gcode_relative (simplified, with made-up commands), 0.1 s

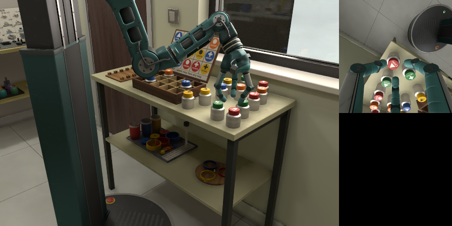R 456 57 108, 0 0 -100, -82 57 0, 46, tips 0 -31 152, 27 16 152, -28 16 152. Base. Camera 412 -938 498, -15 90 -42, 99 16 -1

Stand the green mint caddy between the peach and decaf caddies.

G91 G1 X0.5 Y-1.0 Z-0.1 A0.0 B0.0 C0.0 S46.5
M100 (base) 0.0 0.0 2.4
